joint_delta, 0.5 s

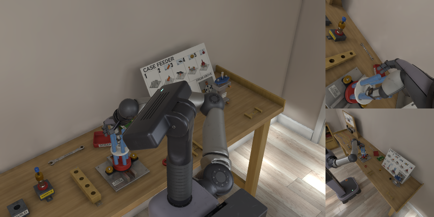R joints 121 44 78 111 -97 -71 62, 506 -55 206, 0 2 -100, 99 14 0, 55, tips 13 5 105, 20 73 105, 5 73 105, -9 34 55. Torso joints 721. Base. Camera -403 395 1079, 63 -49 -60, -63 -78 -3

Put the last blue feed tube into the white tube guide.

R562496531489571445479499t500500500i500500501m500500500r500500501
